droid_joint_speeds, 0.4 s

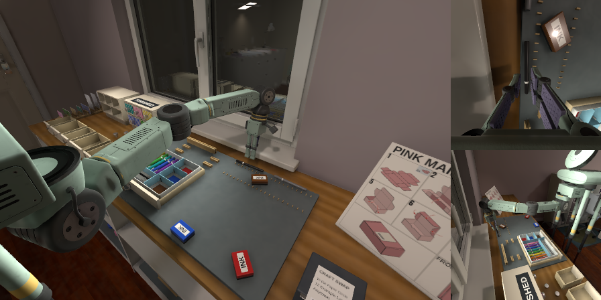R joints -19 95 91 44 80 105 62, 862 -40 77, -22 -1 -97, -97 -4 22, 19. Torso joints 584. Base. Camera 207 -396 563, 67 51 -54, 61 -79 0

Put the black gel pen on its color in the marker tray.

[-0.13, -0.08, 0.03, 0.27, 0.03, -0.12, -0.14, 0.84, 0.000, 0.000, 0.000, 0.000]
